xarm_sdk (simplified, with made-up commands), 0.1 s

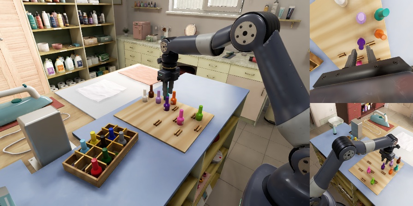R 621 -128 110, -1 0 -100, -8 -100 0, 30. Base. Camera 205 499 492, 53 -68 -51, -78 -63 2
arm.set_servo_cartesian([621.4, -128.2, 110.0, -179.9, 0.4, -4.4])
arm.set_gripper_position(235)
base.move(0.0, 0.0, 0.0)

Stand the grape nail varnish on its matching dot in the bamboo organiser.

arm.set_servo_cartesian([621.9, -128.2, 105.7, -179.8, 0.2, -4.4])
base.move(0.0, 0.2, 0.0)
